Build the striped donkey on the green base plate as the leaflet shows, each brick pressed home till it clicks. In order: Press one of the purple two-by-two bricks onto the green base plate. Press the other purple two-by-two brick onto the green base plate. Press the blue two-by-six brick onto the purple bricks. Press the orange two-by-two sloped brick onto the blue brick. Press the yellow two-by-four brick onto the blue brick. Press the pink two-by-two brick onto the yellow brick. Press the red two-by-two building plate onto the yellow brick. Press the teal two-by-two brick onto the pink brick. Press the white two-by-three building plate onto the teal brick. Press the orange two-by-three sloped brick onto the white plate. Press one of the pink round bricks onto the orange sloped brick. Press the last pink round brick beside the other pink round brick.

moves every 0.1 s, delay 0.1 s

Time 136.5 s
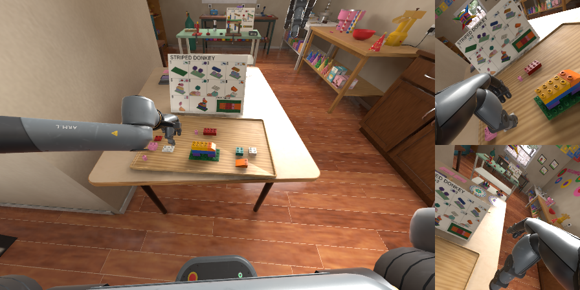C547 R552517380500600500526500596096t517487622i529606623m506607625r482607621e590511292 L450600353500600502491502400038t517481623i526426624m506426624r487460567e382525268

L455506508499499500500
L457507508e493500484
L464508506
L472509505500500501500
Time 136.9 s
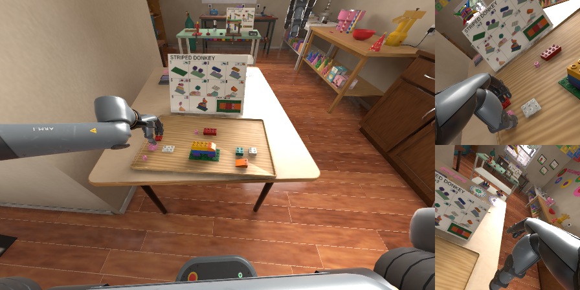C547 R552517380500600500526500596096t517487622i529606623m506607625r482607621e590511292 L431603357501600501492501400038t517481623i526426624m506426624r487460567e379525261

L484510503
L492510501
L498506500
hold
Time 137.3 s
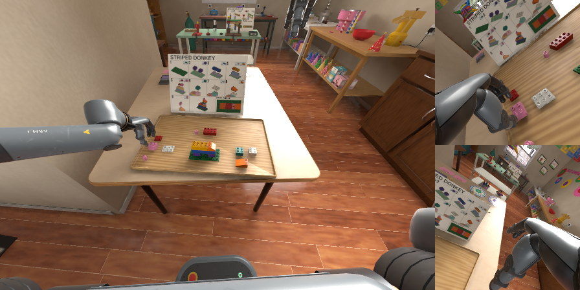C547 R552517380500600500527500596096t517487622i529606623m506607625r482607621e590511292 L425607358500600500492500400038t517481623i526426624m506426624r487460567e378527260

hold
hold
L502506501
L504512501
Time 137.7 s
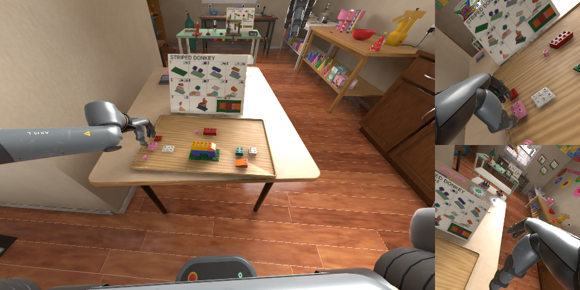C547 R552517380500600500526500596096t517487622i529606623m506607625r482607621e590511292 L425608358500600501492501400038t517481623i526426624m506426624r487460567e378527261

L503515501500499499500
L501515501
L500512500500500500500
L500509500
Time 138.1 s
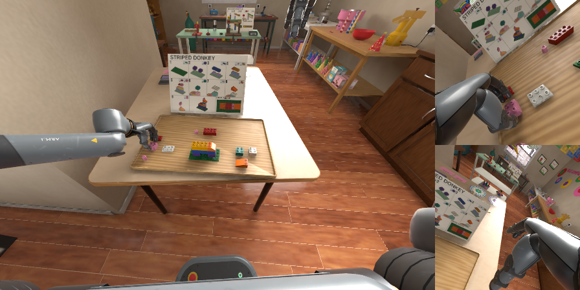C547 R552517380500600500526500596096t517487622i529606623m506607625r482607621e590511292 L426614358500600500493500400038t517481623i526426624m506426624r487460567e378529263

L500505500
hold
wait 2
Lt500496500i500504500m500504500
hold
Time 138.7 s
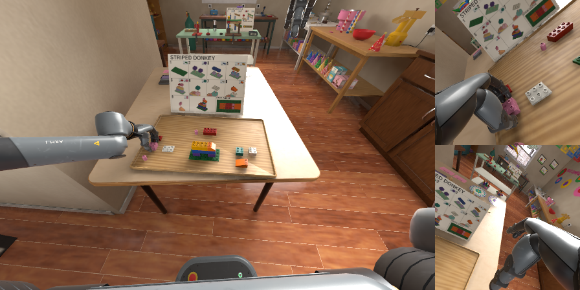C547 R552517380500600500526500596096t517487622i529606623m506607625r482607621e590511292 L426616358500600500493500400038t517481623i526426624m506426624r487460567e379530264

Li500504500
Lt500497500i500504500m500504500
Lt500497500i500504500
Lt500502500i500504500m500504500
Lt500496500i500501500m500501500
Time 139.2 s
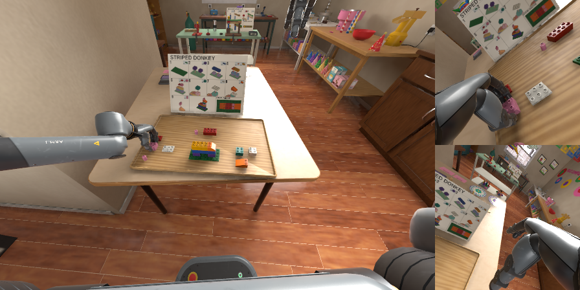C547 R552517380500600500526500596096t517487622i529606623m506607625r482607621e590511292 L426616358500600500493500400029t517477623i525432625m506431624r487460567e379530264

Lt501484496i500506498m500505498r500500497
Lt503473492i499510497m500509496
Lt503472491i499512496m500511495r500500497
L501495500i499514496m500513495r500500497
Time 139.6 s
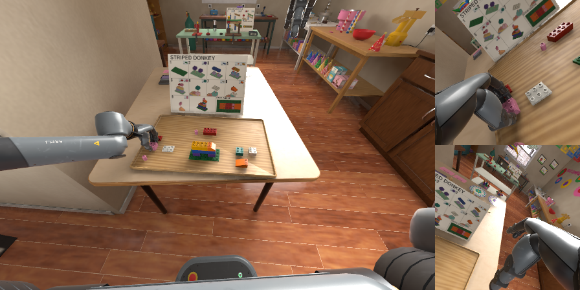C547 R552517380500600500526500596096t517487622i529606623m506607625r482607621e590511292 L426616358500600500493500400026t517475623i525432624m506432624r487460564e379530264

L502487499r500500497
L509479498r500500497
L522475496i499514496r500500497e504488501
L535475493
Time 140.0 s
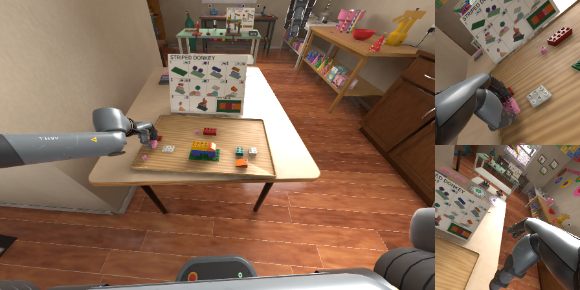C547 R552517380500600500526500596096t517487622i529606623m506607625r482607621e590511292 L429609358500600501493501400026t517474623i525432624m506432624r487460561e379527263

L544479492r500499497
L548483491499501500500
L549485491
L549484491500501500500r500499499e516491522
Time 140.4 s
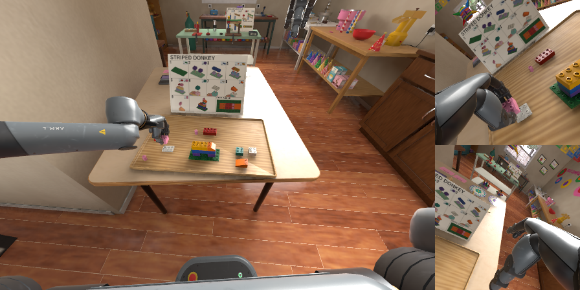C547 R552517380500600500527500596096t517487622i529606623m506607625r482607621e590511292 L448601354500600500492500400026t517475623i525432624m506432624r487459558e383524270

L548485491e519489523
L545487492500501500500
L539490493
L530495494
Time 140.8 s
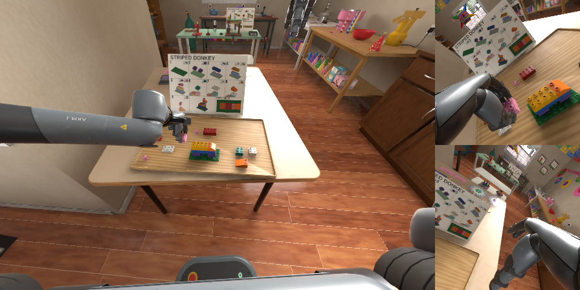C547 R552517380500600500526500596096t517487622i529606623m506607625r482607621e590511292 L465595351500600500491500400026t517475623i525432624m506432624r487458557e390521277

L522501496
L514505498
L506508499
L502508499
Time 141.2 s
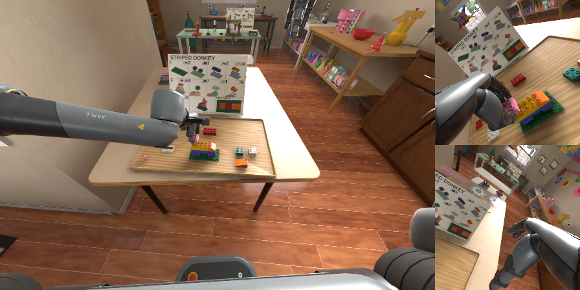C547 R552517380500600500527500596096t517487622i529606623m506607625r482607621e590511292 L476595349500600500491500400026t517475623i525432624m506432624r487458557e395521284

hold
hold
hold
L499502500501500499500
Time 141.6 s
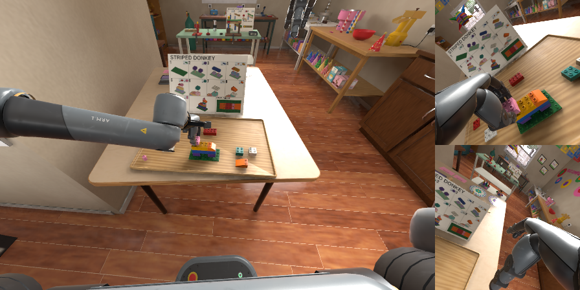C547 R552517380500600500526500596096t517487622i529606623m506607625r482607621e590511292 L476597349500600500491500400026t517475623i525432624m506432624r487458557e395522284

L499504500
L500504500
L500504500
L500503500
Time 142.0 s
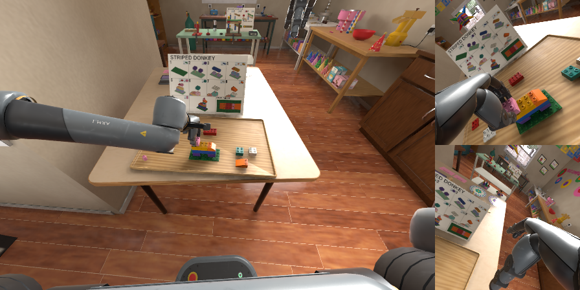C547 R552517380500600500526500596096t517487622i529606623m506607625r482607621e590511292 L476599349501600501491501400026t517475623i525432624m506432624r487458557e395523284

L500503500
hold
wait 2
L500504500t504472491i499515496m500513496r500499499
L500507500
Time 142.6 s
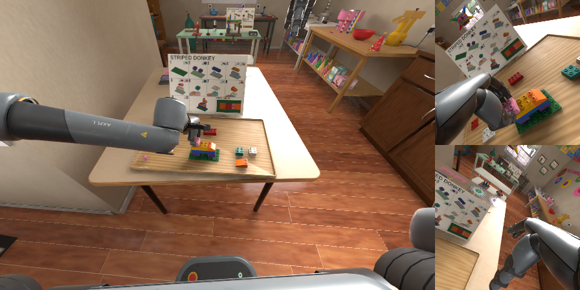C547 R552517380500600500526500596096t517487622i529606623m506607625r482607621e590511292 L476599349501600501491501400026t517475623i525432624m506432624r487458557e395523285

L500509499t504471490m500514495e501501502
L500511499e501502502
L500512500e501505503
L499514500e501505503
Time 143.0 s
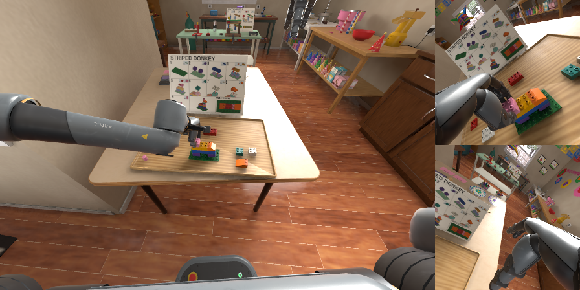C547 R552517380500600500527500596096t517487622i529606623m506607625r482607621e590511292 L476600349501600502491502400026t516475623i525433624m506433624r486457556e395523285

hold
L499513500
L499508499
L499504499
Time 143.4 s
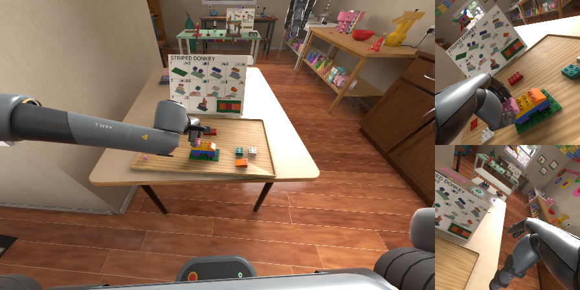C547 R552517380500600500526500596096t517487622i529606623m506607625r482607621e590512293 L476600350501600502491502400025t516474623i525433624m506433624r486457556e395523286

L500503499
hold
hold
Lt501485496i499508498m500507498
Lt500501500i500501500m500501500
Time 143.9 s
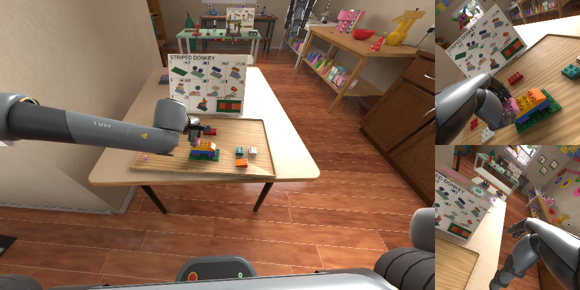C547 R552517380500600500527500596096t517487622i529606623m506607625r482607621e590511292 L476600349501600502491502400026t516475623i525433624m506432624r486457556e395523285

Li500499500m500499500
Lt500501500i500498500m500498500
Lt500501500i500498500m500498500
Lt500502500i500498500m500498500
Lt500505500i500495500m500495500r500502504
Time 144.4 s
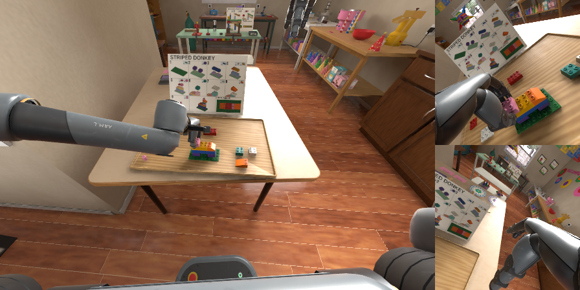C547 R552517380500600500526500596096t517487622i529606623m506607625r482607621e590511292 L476601349501600501491501400031t516477623i526430625m506430624r486457556e395523285

Lt501504500i500496500r500503506
Lt501502500m500498500r500502507
Lr500501506
L500496500r500500505
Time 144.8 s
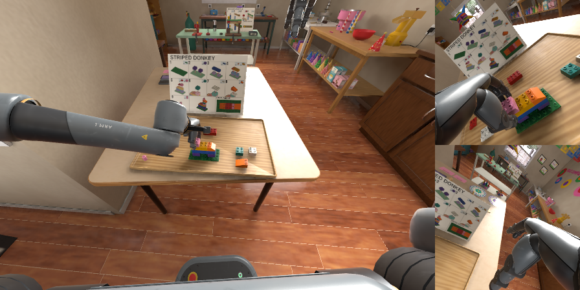C547 R552517380500600500526500596096t517487622i529606623m506607625r482607621e590511292 L476601349501600501491501400039t517481623i526426625m506426624r487460562e395523285

L500490500
L500483500
L500478500
L500478500
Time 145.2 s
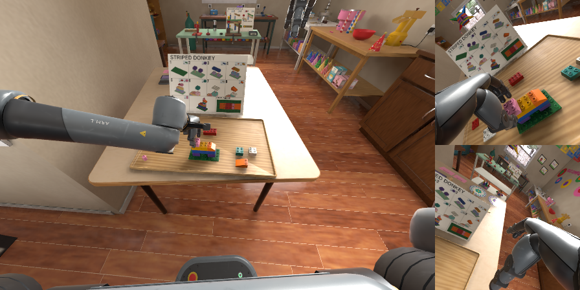C547 R552517380500600500526500596096t517487622i529606623m506607625r482607621e590511292 L476596349501600501491501400038t517481623i526426625m506426624r487460566e395520283

L500484500
L500490500
hold
hold
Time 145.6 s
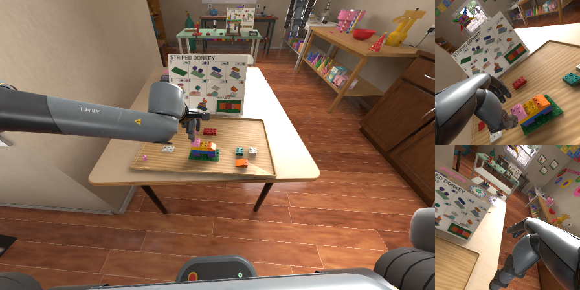C547 R552517380500600500526500596096t517487622i529606623m506607625r482607621e590511292 L476590349501600501491501400038t517481623i526426625m506426624r487460566e394519282

hold
Lt500501501i500499501
Lt500508502i501491502m500509496
Lt500519501i502480501m500521481
Lt500527499i502477499m500528462
Lt500525497i502478497m500520457
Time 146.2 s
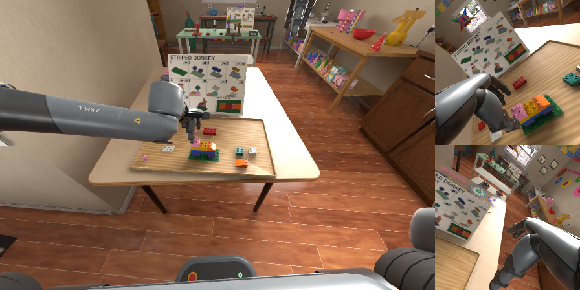C547 R552517380500600500526500596096t517487622i529606623m506607625r482607621e590511292 L476590349501600501491501400049t517492625i527412627m506442613r487460566e394519282

Lm500508472
hold
Lm500501496
hold
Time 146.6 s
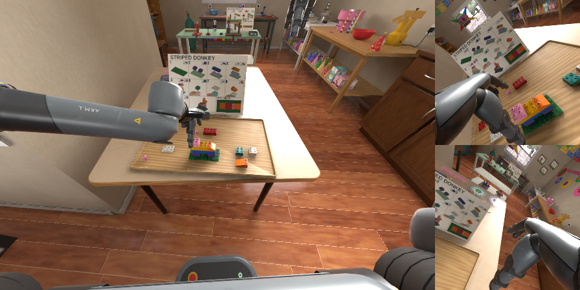C547 R552517380500600500526500596096t517487622i529606623m506607625r482607621e590511292 L476590349501600501491501400071t517513622i529395624m506455577r487460566e394519282

L495501502t500495501i500505501
L488504505t500489502i499511502e495501495
L477508510500499500500i499512501e490503491
L465512516500497500500t500489499i499512497e487505488
